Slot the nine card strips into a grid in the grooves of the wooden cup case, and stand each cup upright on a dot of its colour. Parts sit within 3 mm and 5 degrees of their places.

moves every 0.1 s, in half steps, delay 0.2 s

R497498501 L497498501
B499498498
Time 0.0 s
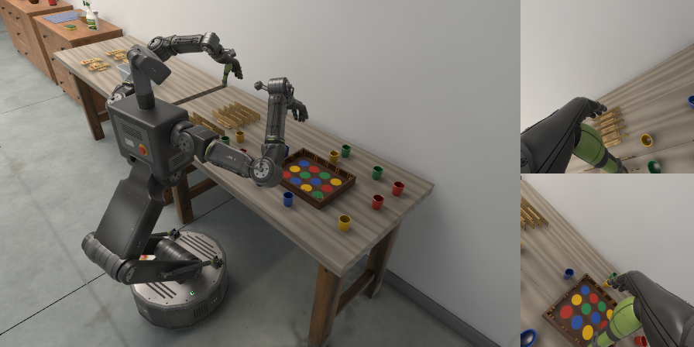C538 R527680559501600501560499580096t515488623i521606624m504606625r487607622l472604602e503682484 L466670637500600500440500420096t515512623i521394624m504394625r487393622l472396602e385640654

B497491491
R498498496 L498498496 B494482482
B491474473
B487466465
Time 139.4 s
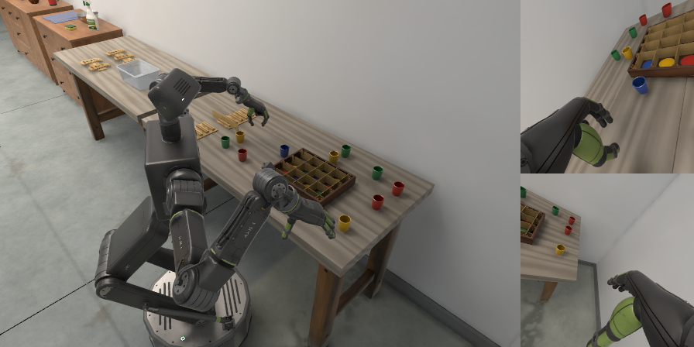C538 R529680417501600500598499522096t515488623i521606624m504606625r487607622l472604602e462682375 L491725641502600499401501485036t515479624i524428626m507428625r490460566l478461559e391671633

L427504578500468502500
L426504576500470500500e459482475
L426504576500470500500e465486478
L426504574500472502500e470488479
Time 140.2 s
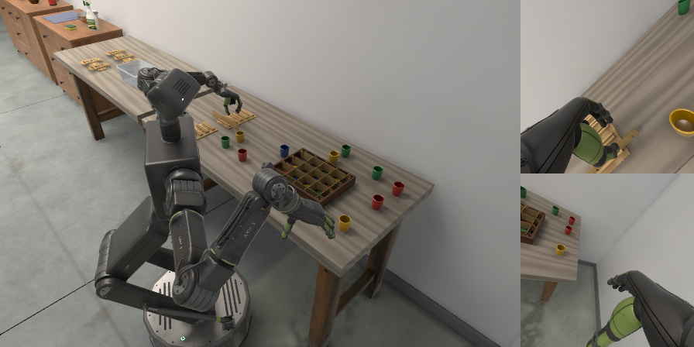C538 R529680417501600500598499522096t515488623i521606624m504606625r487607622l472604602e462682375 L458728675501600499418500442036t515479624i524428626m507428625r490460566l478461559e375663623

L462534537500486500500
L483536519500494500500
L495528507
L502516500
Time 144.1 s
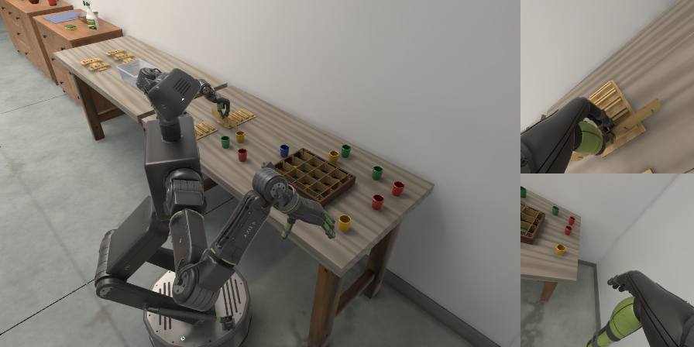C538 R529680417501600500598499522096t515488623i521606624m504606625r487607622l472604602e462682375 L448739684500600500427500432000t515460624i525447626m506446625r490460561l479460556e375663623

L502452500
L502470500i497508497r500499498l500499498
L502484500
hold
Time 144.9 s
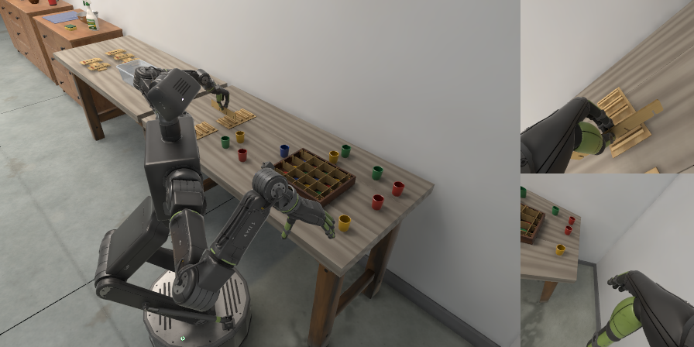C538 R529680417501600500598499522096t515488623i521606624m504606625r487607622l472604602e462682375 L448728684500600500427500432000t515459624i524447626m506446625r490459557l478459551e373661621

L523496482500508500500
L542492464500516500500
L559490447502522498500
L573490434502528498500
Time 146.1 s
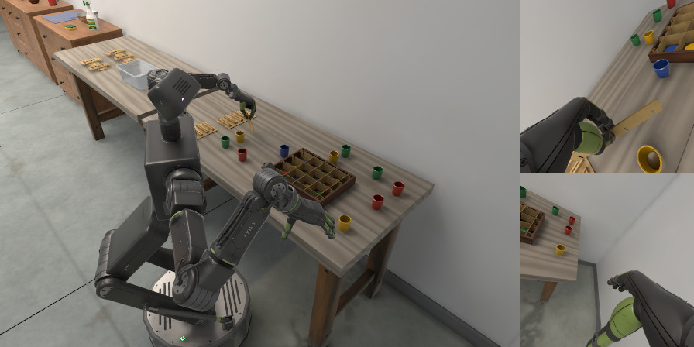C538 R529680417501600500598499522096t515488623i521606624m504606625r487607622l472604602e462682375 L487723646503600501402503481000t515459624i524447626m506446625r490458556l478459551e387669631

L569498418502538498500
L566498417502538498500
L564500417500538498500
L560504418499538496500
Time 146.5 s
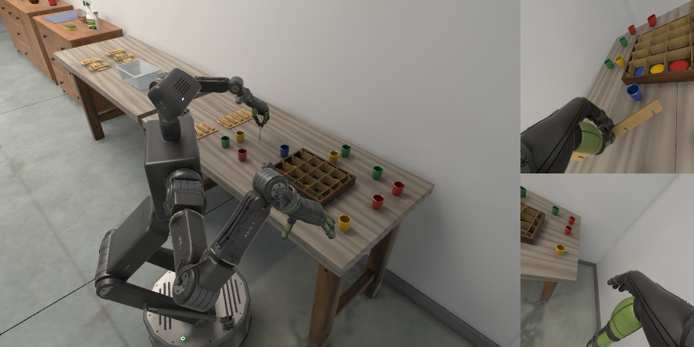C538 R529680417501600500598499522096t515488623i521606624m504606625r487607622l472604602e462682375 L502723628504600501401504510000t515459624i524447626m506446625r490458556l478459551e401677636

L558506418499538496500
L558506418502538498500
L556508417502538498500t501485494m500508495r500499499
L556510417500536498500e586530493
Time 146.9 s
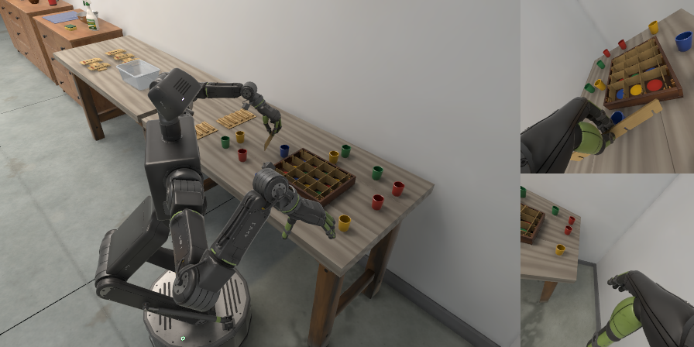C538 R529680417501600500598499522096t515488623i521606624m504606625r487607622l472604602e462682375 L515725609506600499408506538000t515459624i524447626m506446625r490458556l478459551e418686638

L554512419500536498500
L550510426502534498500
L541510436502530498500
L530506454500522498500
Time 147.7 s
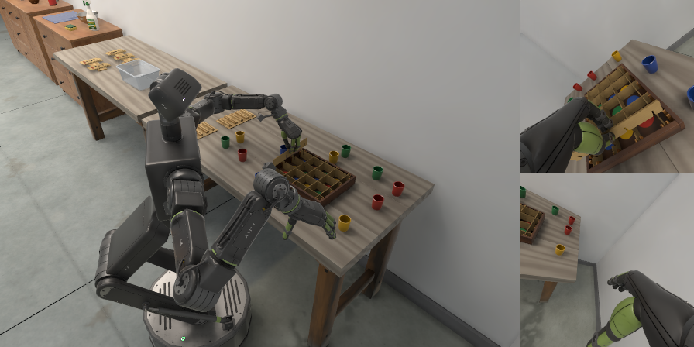C538 R529680417501600500598499522096t515488623i521606624m504606625r487607622l472604602e462682375 L532728584508600498430507571000t515459624i524447626m506446625r490457556l478459551e445695632

hold
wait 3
L496500503
hold
hold
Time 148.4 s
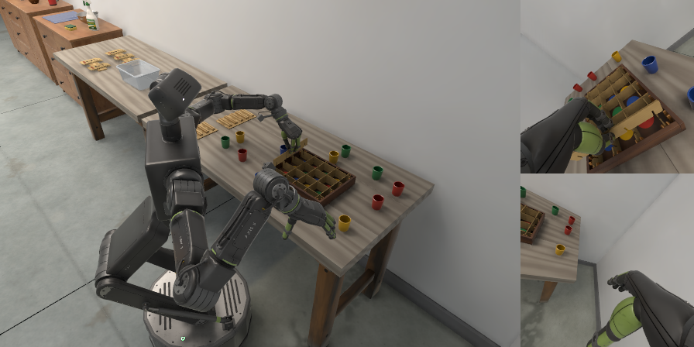C538 R529680417501600500598499522096t515488623i521606624m504606625r487607622l472604602e462682375 L532728584508600498429507570000t515459624i524447626m506446625r490457556l478459551e444695633

hold
L498502500
L498506498498502500500
L498508498
L498506498498502502500
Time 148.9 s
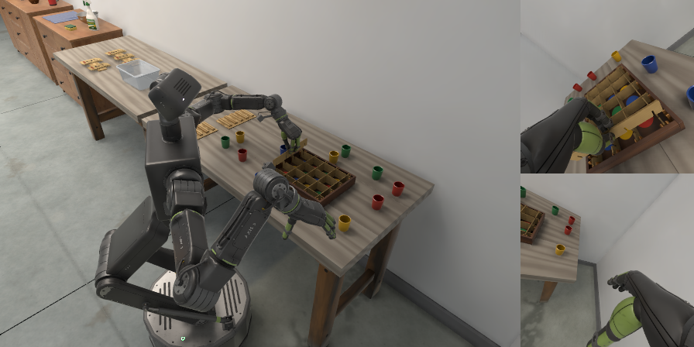C538 R529680417501600500598499522096t515488623i521606624m504606625r487607622l472604602e462682375 L531729584508600497430507571000t515459624i524447626m506446625r490457556l478459551e444696633

L498504500498500502500
L498502500498500500500
hold
hold
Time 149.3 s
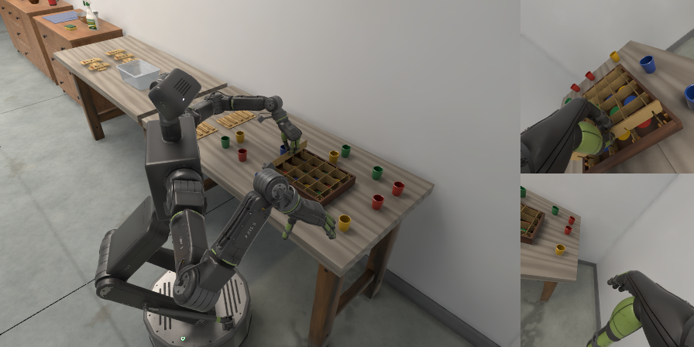C538 R529680417501600500598499522096t515488623i521606624m504606625r487607622l472604602e462682375 L531731584507600496430508571000t515459624i524447626m506446625r490457556l478459551e444696632

hold
L498500502502498498500
L498508502
L498514500
L498516500
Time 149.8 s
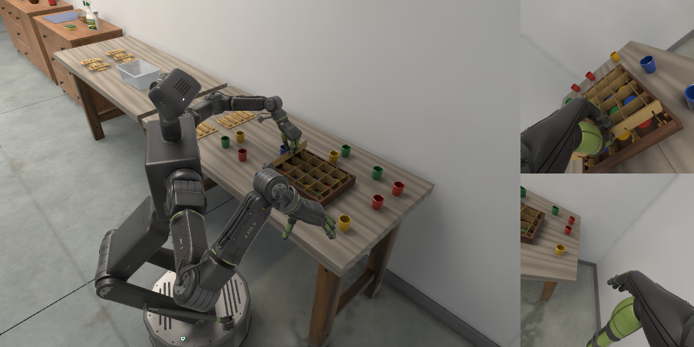C538 R529680417501600500598499522096t515488623i521606624m504606625r487607622l472604602e462682375 L531731584508600496430508571000t515459624i524447626m506446625r490457556l478459551e444696633

L498516500
L498512498
L495506497
L495508497498500500500
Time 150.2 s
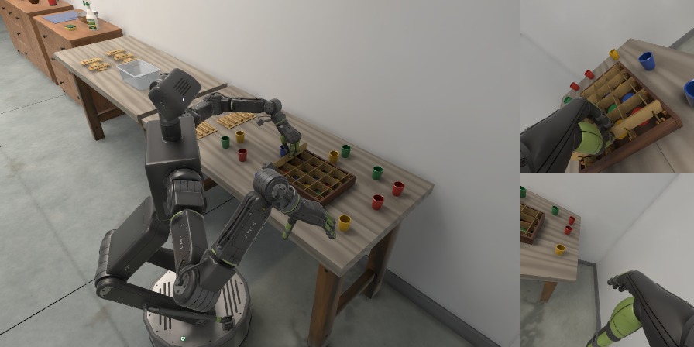C538 R529680417501600500598499522096t515488623i521606624m504606625r487607622l472604602e462682375 L531735584508600496430508571000t515459624i524447626m506446625r490457556l478459551e443698632

L498514500496500503500
L500522502497500505500
L503526504497502505500
L500524502496502503500
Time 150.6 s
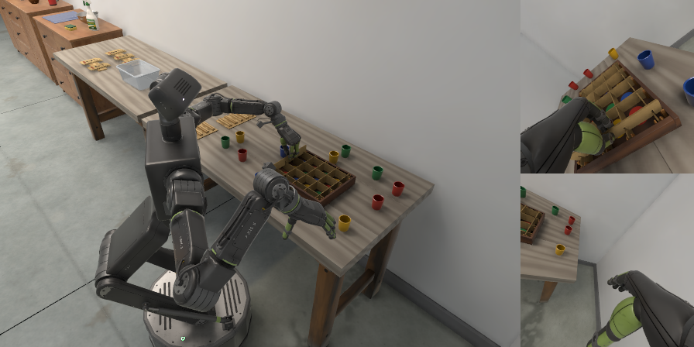C538 R529680417501600500598499522096t515488623i521606624m504606625r487607622l472604602e462682375 L531738584506600495429508570000t514459624i523447626m506446625r490457556l478459551e443699632

L500518502
L498508502498498500500
hold
L498498500500500500500
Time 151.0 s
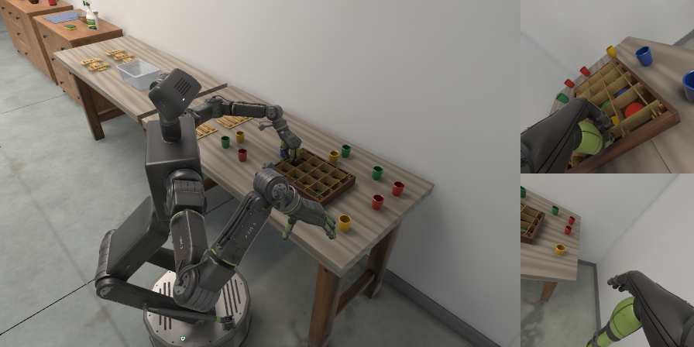C538 R529680417501600500598499522096t515488623i521606624m504606625r487607622l472604602e462682375 L531743584504600493430508571000t515459624i524447626m506446625r490457556l478459551e443701631

hold
hold
Lt500499500i500497501m501496500l501500500
Lt500499500
Lt500499500i499496501
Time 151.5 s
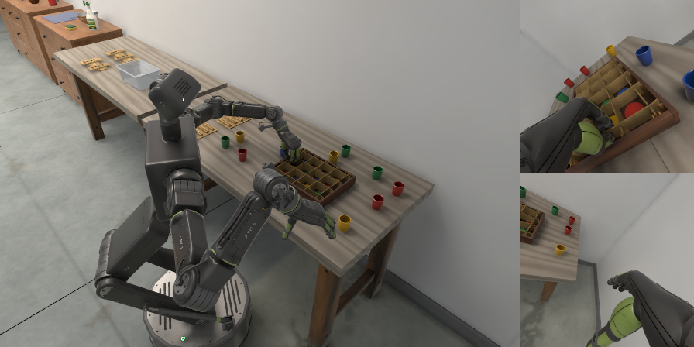C538 R529680417501600500598499522096t515488623i521606624m504606625r487607622l472604602e462682375 L531743584504600493430508570000t515459624i524446626m506445625r490457556l478459551e443701631

Lt500499500i500496501m500496500
Lm500496500
Li502497500
Li502497500
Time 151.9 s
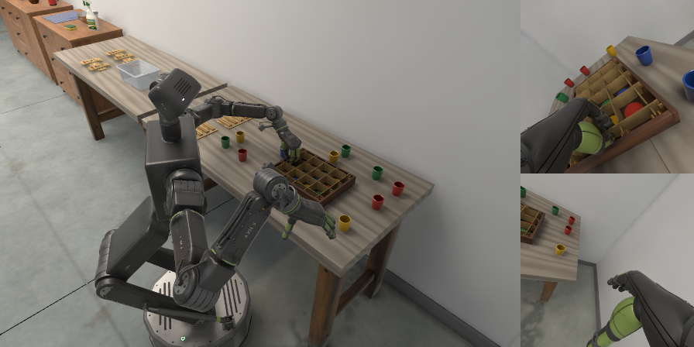C538 R529680417501600500598499522096t515488623i521606624m504606625r487607622l472604602e462682375 L531743584504600493430508571004t514460624i523441627m507440625r490457556l479459550e443701631

Li501497500
Li500499500
Li500501499
hold
Li500502499
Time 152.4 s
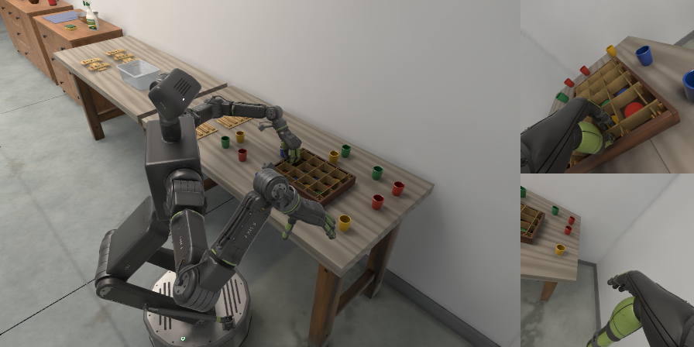C538 R529680417501600500598499522096t515488623i521606624m504606625r487607622l472604602e462682375 L531743584504600493430508570006t515460624i525440626m507439625r490457556l479459550e443701631

L500498502t500509500i499498499m499499501r500502507l500502506
L500490500t501519499i499491499m499492500
L498480500t500522499
L496464503t500522500m500494500
L495446505t500519500r500500502l500500502
L497428505t500508501
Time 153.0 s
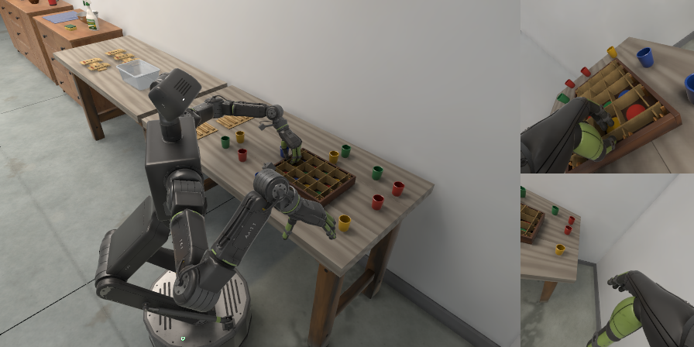C538 R529680417501600500598499522096t515488623i521606624m504606625r487607622l472604602e462682375 L532740583504600493430508571024t516471622i524432625m506432625r490459562l478461556e444699632

L498420502t500496501r500500502e509466504
L498424500t500492501r500500502l501500502
L498438500t500492501
L498458500r500501501
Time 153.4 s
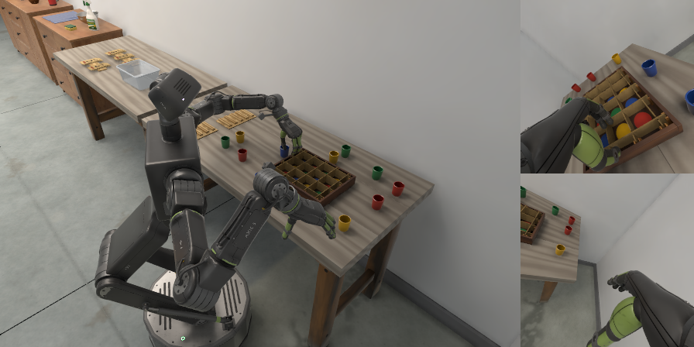C538 R529680417501600500598499522096t515488623i521606624m504606625r487607622l472604602e462682375 L531724584504600493430508570036t515482624i524431625m506431625r490459564l478461558e446693632

L500474500
L500486500
hold
hold
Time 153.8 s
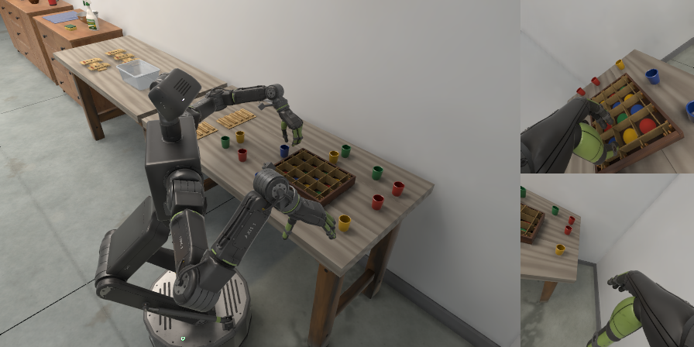C538 R529680417501600500598499522096t515488623i521606624m504606625r487607622l472604602e462682375 L532716584504600493429508570030t515476625i524431625m506431625r490460566l479461560e447691632

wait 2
L498498498e502494500
L499498496500502500500e500482502
L499496496e499468504
Le495464505
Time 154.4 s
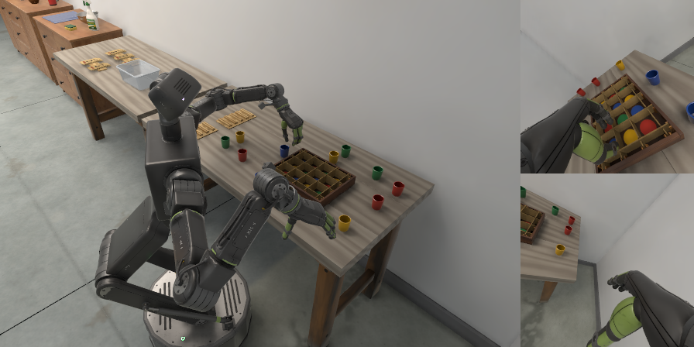C538 R529680417501600500598499522096t515488623i521606624m504606625r487607622l472604602e462681375 L532716583504600493430508571030t515476625i524431625m506431625r490460566l479461560e447690632

L498498502e495462505
L499500504e493466505
L497500507500498500500e494480503
L497496505e494486503
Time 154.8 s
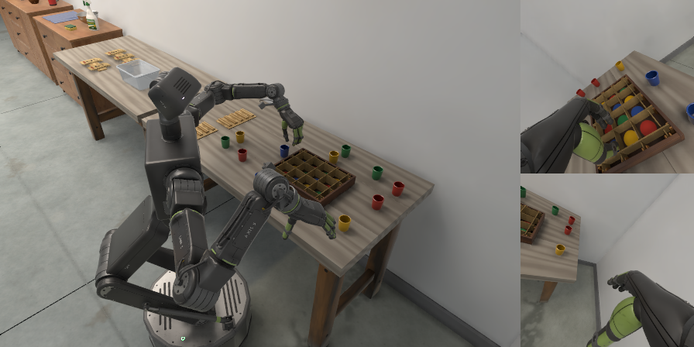C538 R529680417501600500598499522096t515488623i521606624m504606625r487607622l472604602e462682375 L532716583504600493430508571030t515476625i524431625m506431625r490460566l479461560e446682633

hold
hold
hold
L507500503500496500500t500508500i500492500m500492500
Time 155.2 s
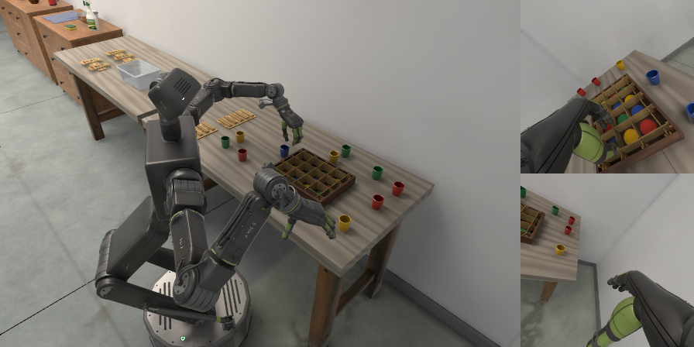C538 R529680417501600500598499522096t515488623i521606624m504606625r487607622l472604602e462682375 L532716584504600493430508571030t515476625i524431625m506431625r490460566l479461560e445680634

L517502505500492500500t500520500i500480500m500480500
L532504510500484502500t500522500i500478500m500478500
L547506514502478502500
L562508515502472502500
L571512520502466502500
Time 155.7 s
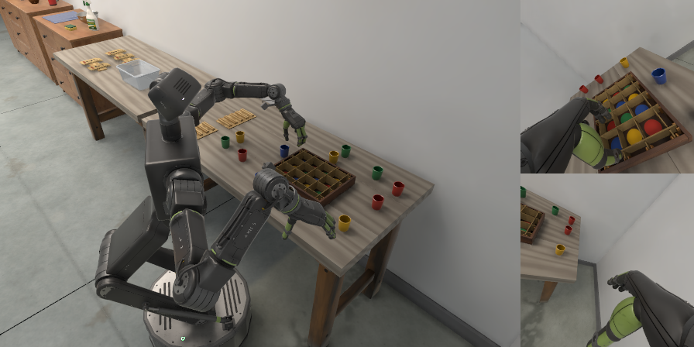C538 R529680417501600500598499522096t515488623i521606624m504606625r487607622l472604602e462682375 L537717586504600494423507564069t515495625i524411626m506411625r490460566l479461560e450680632

Re500502500 L573514521502464502500e548490475
L573514523502466502500
L575516523502466502500
L577520523503464504500
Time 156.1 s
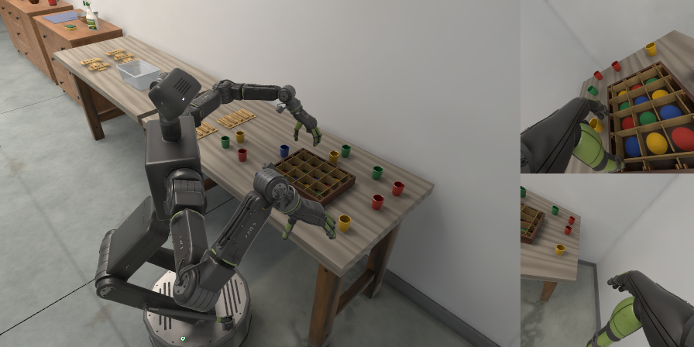C538 R529680417501600500598499522096t515488623i521606624m504606625r487607622l472604602e462682375 L553720590503600496410504543077t515499625i524408625m506407625r490460566l479461560e460679626

L579522522505464503500
L577524523504466501500
L564522519502470500500
L550520515502474500500
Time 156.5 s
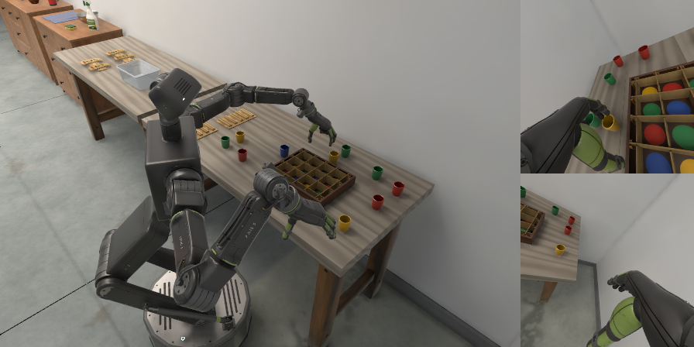C538 R529680417501600500598499522096t515488623i521606624m504606625r487607622l472604602e462682375 L570725594500600498402501519077t515499625i524408625m506407625r490460566l479461560e474680616

L530518511502484500500
L515516505
L505510503
hold
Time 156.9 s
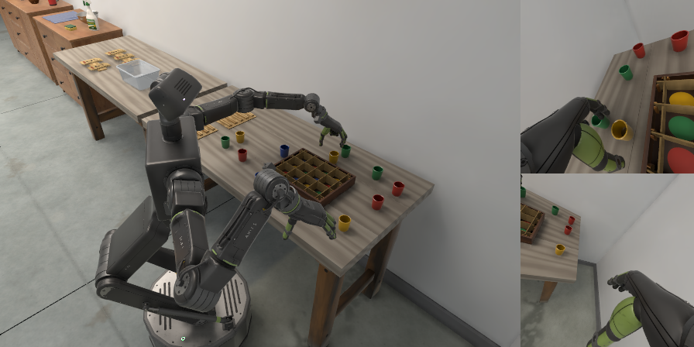C538 R529680417501600500598499522096t515488623i521606624m504606625r487607622l472604602e462682375 L580730597500600500400500503077t515499625i524407625m506407625r490460566l479461560e480681609

hold
hold
L502508500t500489500i500512500m500512500
L507518495
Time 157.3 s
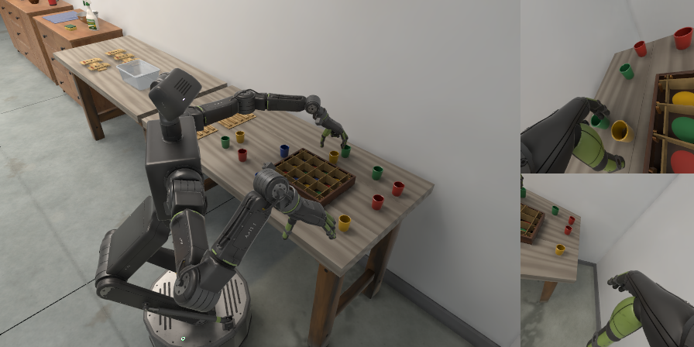C538 R529680417501600500598499522096t515488623i521606624m504606625r487607622l472604602e462682375 L580731597500600500400500503077t515499625i524407625m506407625r490460566l479461560e481682608

L511530492t500490500i500511500m500512500e517510481
L511536492t500491500i500512500m500512500e513512481
L506534497502500500500t500491500i500511500m500511500
L500526500t500491500i500506500m500505500
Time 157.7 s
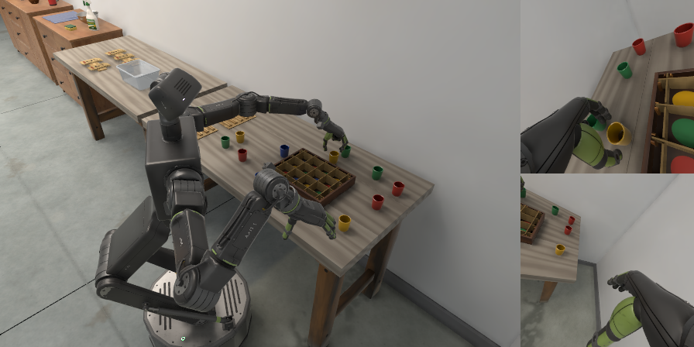C538 R529680417501600500598499522096t515488623i521606624m504606625r487607622l472604602e462682375 L583737595500600500400500504050t515487625i524422626m506422625r490460566l479461560e483684605

L496512503500500500500t500502500
Lt500498499i499502499m500501499r500500499l500500499
L498500500t500497499i499504499m500503499r500500497l500500497
Lt500494499i499505499m500505499
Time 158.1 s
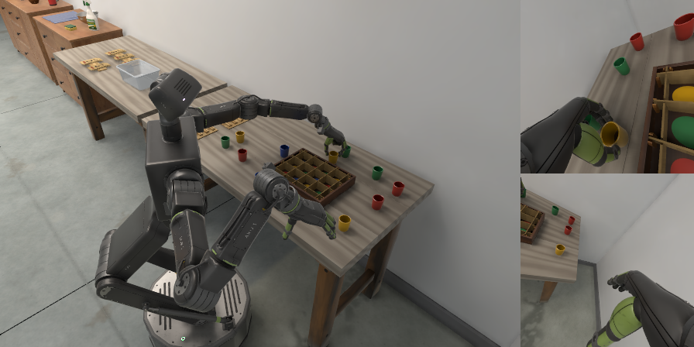C538 R529680417501600500598499522096t515488623i521606624m504606625r487607622l472604602e462682375 L583741595500600500400500504040t515483625i524428625m506427625r490460566l479461559e483686604

Lt500496500i500504500m500503500r500500497
Lr500500497l500500498
L498496500t501495500l500499498
L498488500t501495499r500499498
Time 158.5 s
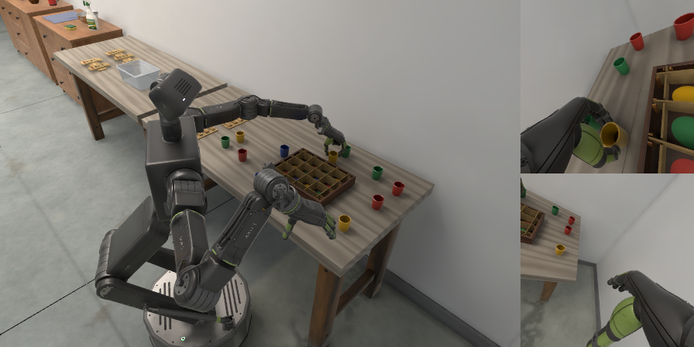C538 R529680417501600500598499522096t515488623i521606624m504606625r487607622l472604602e462682375 L583741595500600500400500504038t515482625i524429625m506429625r490460562l479461556e484686604

L498478500l500499498
L496456503m500503499
L496440503r499499499
L498432500t500494499
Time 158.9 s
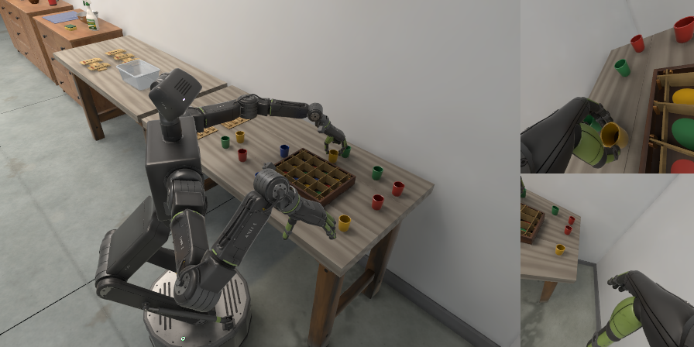C538 R529680417501600500598499522096t515488623i521606624m504606625r487607622l472604602e462682375 L583736595500600500400500504038t515482624i524429626m506429625r490459560l478459554e483684605

L498436500t500493499i499505499r500499499
L496452501i499506499m500502500
L496470503
L498484502
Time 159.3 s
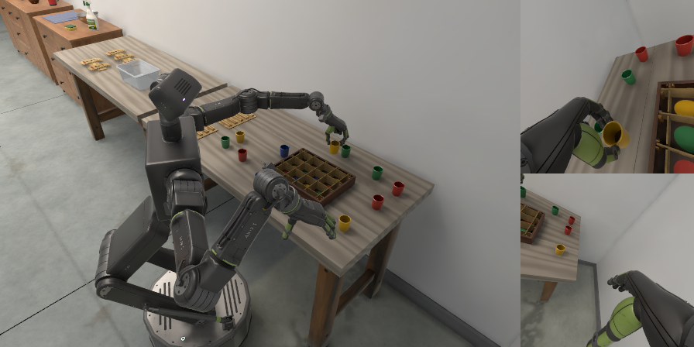C538 R529680417501600500598499522096t515488623i521606624m504606625r487607622l472604602e462682375 L583724595500600500400500504036t515481624i524429626m506432625r490458559l478459553e483678605

hold
hold
hold
L496496491
L496492478
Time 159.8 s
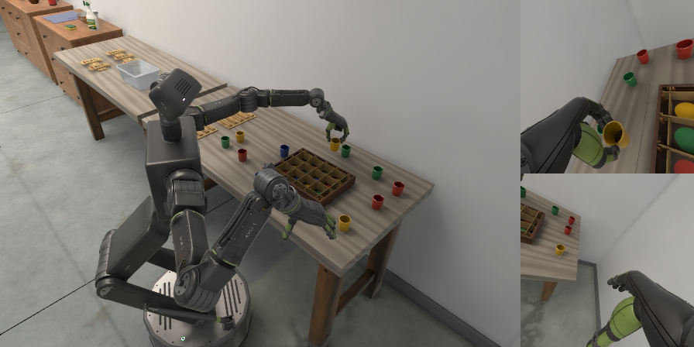C538 R529680417501600500598499522096t515488623i521606624m504606625r487607622l472604602e462682375 L583722595500600500400500504036t514482624i524429626m506432625r490458559l478459553e483677605

L494488458e505484495
L494486436
L493486416
L491492406t502494500m500502500r500500499l500500499
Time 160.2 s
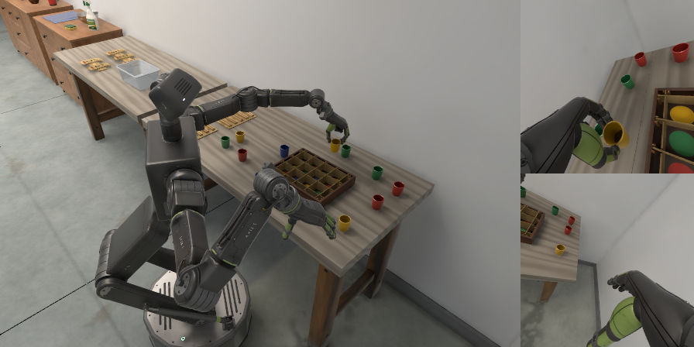C538 R529680417501600500598499522096t515488623i521606624m504606625r487607622l472604602e462682375 L583721588500600500400500504036t514482624i524429626m506432625r490458559l478459553e484675604

L492496402
L493502404t502493500
L493512418498502500500m500501499e515496471
L493522436t501492499l501499500
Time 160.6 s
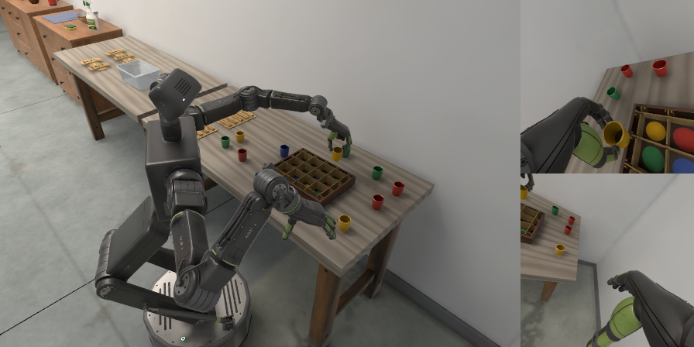C538 R529680417501600500598499522096t515488623i521606624m504606625r487607622l472604602e462682375 L581720567500600500400500504036t515482625i524429626m506433625r490458558l478459553e487674598

L496522464
L498522488
L498512500
hold
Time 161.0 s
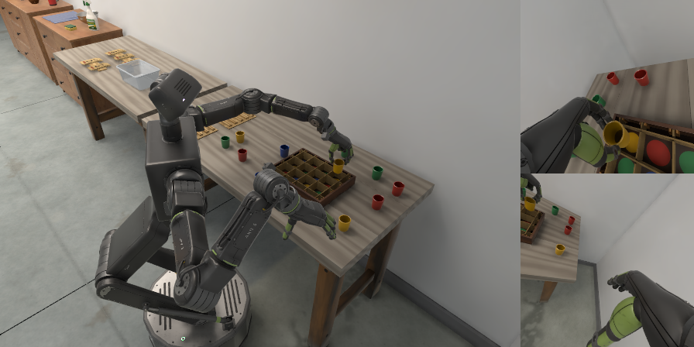C538 R529680417501600500598499522096t515488623i521606624m504606625r487607622l472604602e462682375 L581724555500600500400500504035t515482625i524429626m506433624r490458558l479459552e489675595

hold
hold
hold
L497508505502500500500
L497522507
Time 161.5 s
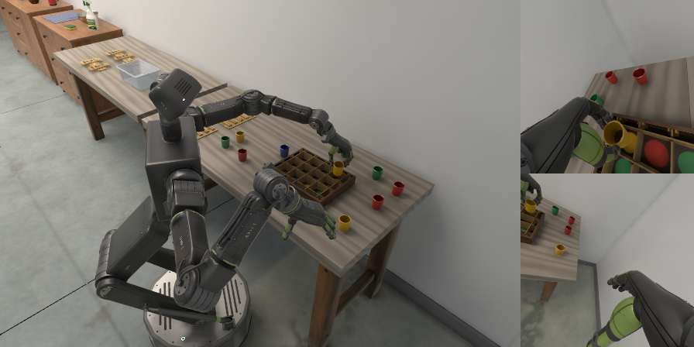C538 R529680417501600500598499522096t515488623i521606624m504606625r487607622l472604602e462682375 L581726555500600499400500505035t515481625i524429626m506433624r490458558l479459552e489675595

L497538505
L499544504500498498500
L498538502
L498528502
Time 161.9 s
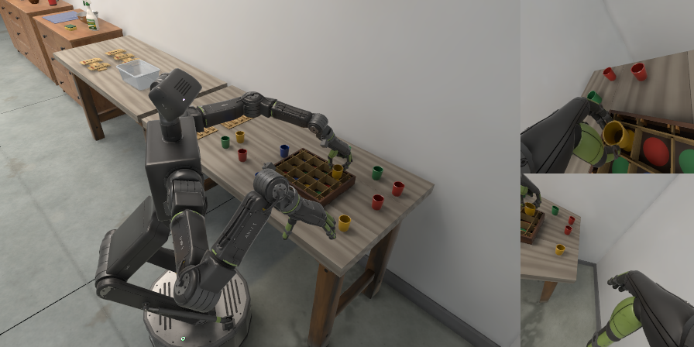C538 R529680417501600500598499522096t515488623i521606624m504606625r487607622l472604602e462682375 L581733556500600500400500504035t515481625i524429626m506433624r490458558l479459552e489679595

L498514500
hold
L496498501
hold
